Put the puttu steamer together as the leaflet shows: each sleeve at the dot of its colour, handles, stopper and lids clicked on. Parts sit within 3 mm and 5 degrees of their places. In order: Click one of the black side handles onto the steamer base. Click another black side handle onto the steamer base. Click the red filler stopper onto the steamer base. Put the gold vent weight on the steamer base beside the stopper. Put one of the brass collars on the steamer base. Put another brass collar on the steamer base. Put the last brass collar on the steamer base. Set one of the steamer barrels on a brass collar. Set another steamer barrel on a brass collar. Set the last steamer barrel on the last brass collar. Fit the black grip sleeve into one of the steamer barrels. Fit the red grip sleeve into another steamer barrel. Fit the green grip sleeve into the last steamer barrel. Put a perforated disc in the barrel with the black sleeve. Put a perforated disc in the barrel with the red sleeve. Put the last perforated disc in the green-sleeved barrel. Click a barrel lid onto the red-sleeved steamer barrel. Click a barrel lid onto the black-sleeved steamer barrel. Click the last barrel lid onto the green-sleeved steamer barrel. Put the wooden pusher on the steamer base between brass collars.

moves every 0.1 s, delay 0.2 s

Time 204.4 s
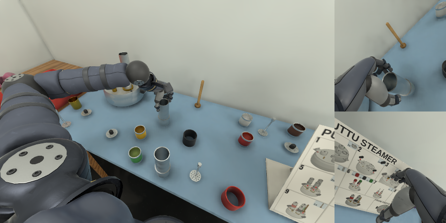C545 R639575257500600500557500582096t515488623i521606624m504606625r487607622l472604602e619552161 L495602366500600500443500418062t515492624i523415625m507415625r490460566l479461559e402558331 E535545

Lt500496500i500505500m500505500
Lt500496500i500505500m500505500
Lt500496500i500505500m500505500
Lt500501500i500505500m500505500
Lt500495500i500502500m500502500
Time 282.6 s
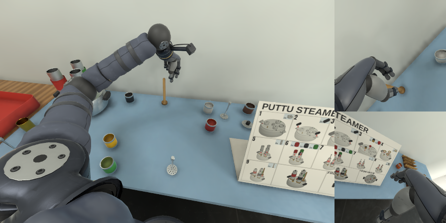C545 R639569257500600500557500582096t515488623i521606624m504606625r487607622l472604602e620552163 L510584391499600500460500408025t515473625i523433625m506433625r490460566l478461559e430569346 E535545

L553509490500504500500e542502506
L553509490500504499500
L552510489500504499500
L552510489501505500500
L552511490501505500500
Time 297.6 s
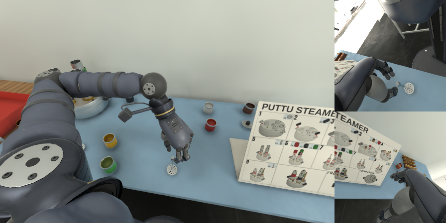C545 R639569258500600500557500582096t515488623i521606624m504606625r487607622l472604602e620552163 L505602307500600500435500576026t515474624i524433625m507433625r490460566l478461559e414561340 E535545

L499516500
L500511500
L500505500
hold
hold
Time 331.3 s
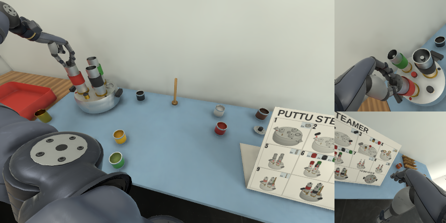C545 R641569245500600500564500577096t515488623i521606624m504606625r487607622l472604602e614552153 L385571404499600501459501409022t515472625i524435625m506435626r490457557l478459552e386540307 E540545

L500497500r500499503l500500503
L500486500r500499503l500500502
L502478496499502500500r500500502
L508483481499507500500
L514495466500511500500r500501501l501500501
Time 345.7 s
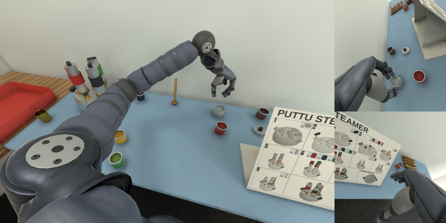C545 R641569245500600500564500577096t515488623i521606624m504606625r487607622l472604602e613552153 L557588365500600499401500488028t515475625i523432625m507432626r490460566l478460559e461575353 E540545

L552516488501508500500
L552516488501507499500
L551517488500507499500
L551518488500508499500
L550521489501508499500
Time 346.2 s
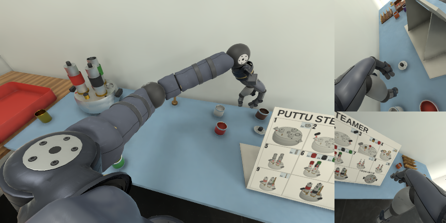C545 R641569245500600500564500577096t515488623i521606624m504606625r487607622l472604602e613552153 L585597358499600499400499503028t515475625i523432625m507432626r490460566l478460559e486576348 E540545

L548524489501507499500
L538531492501505499500
L526537494500504499500
L513535498
L504527500
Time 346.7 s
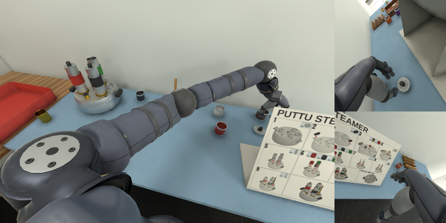C545 R641570245500600500564500577096t515488623i521606624m504606625r487607622l472604602e613552153 L609611353499600500401499516028t515475625i523432625m507432626r490460566l478460559e511573335 E540545

L499515501
hold
hold
hold
L500510503t500501500i500499500m500499500
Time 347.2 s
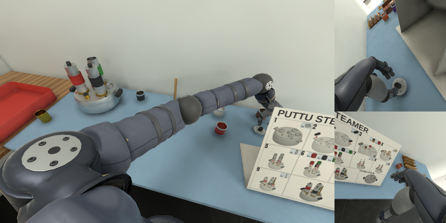C545 R641569245500600500564500577096t515488623i521606624m504606625r487607622l472604602e614552153 L611620352500600499401500517028t515475625i523432625m507432626r490460566l478460559e515576330 E540545

L500519504501499501500
L500521502e501502497
L500517501
L499510502
hold
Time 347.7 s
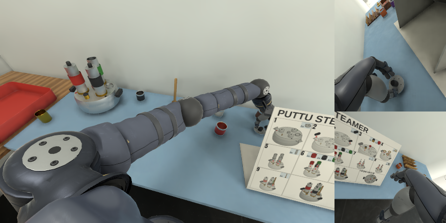C545 R641569245500600500564500577096t515488623i521606624m504606625r487607622l472604602e613552153 L611627353499600500401499516030t514476625i523431625m507431626r490460566l478460559e516577329 E540545

L500500500
hold
Lt501495500i500504500m500505500
Lt501494500i500505500m500506500
Li500505500
Lt500495500i500505500m500506500
Lt500496500i500505500m500506500
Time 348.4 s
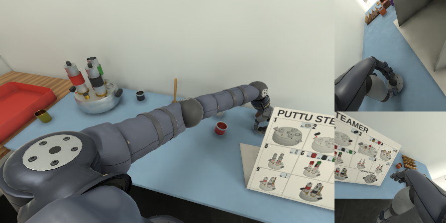C545 R641569245500600500564500577096t515488623i521606624m504606625r487607622l472604602e613552153 L611629353499600500401499516023t515472625i523434626m507434626r490460566l478460559e516578328 E540545

Lt500495500i500505500m500506500
Lt500501500i500506500m500506500
Lt500498499i500502499m500502499
Lt500493498i500502499m499503498
Lt501487497i499502499m499503498r500500497l501500498
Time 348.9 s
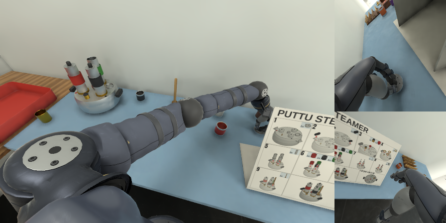C545 R641569245500600500564500577096t515488623i521606624m504606625r487607622l472604602e613552153 L611629353499600500401499516013t515469625i524440626m507441626r490460566l478460559e516578328 E540545

L500498500t501485496i499504499m499505498
L500487500t501487496i499506498m500505498r500500497l501499497
L499475500i499508497m500506497r500500497e495490509
L497461501l501500498e491484513
L492454503500498500500r500500497l500500498
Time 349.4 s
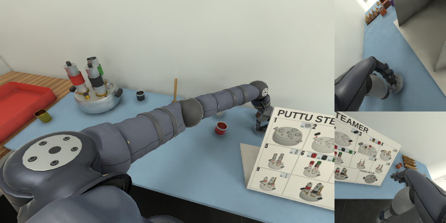C545 R641569245500600500564500577096t515488623i521606624m504606625r487607622l472604602e613552153 L611627353499600500401499516010t515466624i524440626m506442626r490460563l479460557e516577329 E540545

L479455507500496500500
L466461511499493500500i499506498r500499497l500500498
L457468515499491500500
L453473516499490500500r500499498l500499498
L452477516499490500500
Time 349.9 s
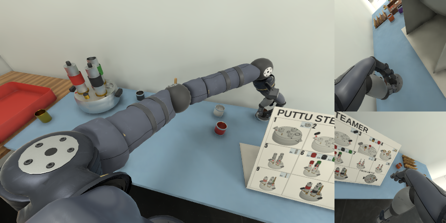C545 R641569245500600500564500577096t515488623i521606624m504606625r487607622l472604602e613552153 L603605356500600501401500510010t515466624i524441625m506442625r490460559l479460554e504571340 E540545

L452479516499490500500r500499498l500499498
L451481517500489501500e454495515
L449482518500489501500
L449483518499490500500m500505498r499498499
L449485517499490500500
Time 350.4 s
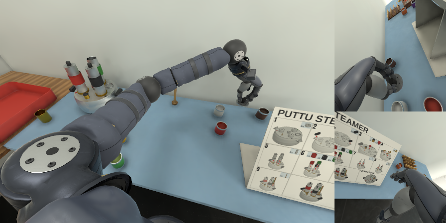C545 R641569245500600500564500577096t515488623i521606624m504606625r487607622l472604602e613552153 L578593365500600501400500491010t515466624i524441625m506442625r490458556l478459551e480571351 E540545

L450485517499489501500
L450485517499489501500
L449486518500489500500
L449487518500489500500
L449488517499489501500
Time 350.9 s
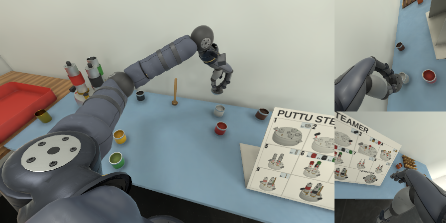C545 R641570245500600500564500577096t515488623i521606624m504606625r487607622l472604602e613552153 L550584374500600500404500471010t515466624i524441625m506442625r490457556l478459551e456569354 E540545

L449488517499489501500e458490492
L449488518500489500500e458487490
L449488518500489500500e461489488
L449488517500489500500
L449489517500489500500
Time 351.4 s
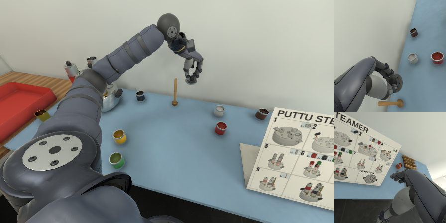C545 R641570245500600500564500577096t515488623i521606624m504606625r487607622l472604602e613552153 L523578383500600500412500452010t515466624i524441625m506442625r490457556l478459551e433565350 E540545

L448490518500489501500
L448490518499489501500t502488497i498507498
L449490518500489500500
L449491517500489500500
L448492517500489501500
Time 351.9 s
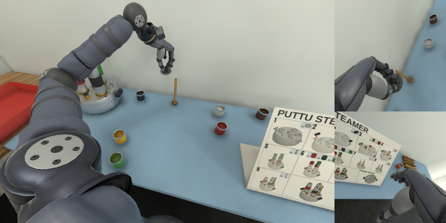C545 R641569245500600500564500577096t515488623i521606624m504606625r487607622l472604602e614552153 L495572393500600500424500435010t515466624i524441625m506442625r490457556l478459551e415559342 E540545

L448491518500489500500
L448492518500489500500
L448493518500489500500
L448493518500489501500
L448493518500489501500
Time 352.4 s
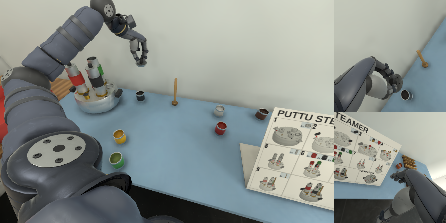C545 R641569245500600500564500577096t515488623i521606624m504606625r487607622l472604602e614552153 L467567403501600500439500420010t516466625i524441626m506442625r490457556l478459551e402554332 E540545

L449493517500489500500
L448494517500488500500
L448495517500488501500
L448496518500489501500
L448497518501489500500
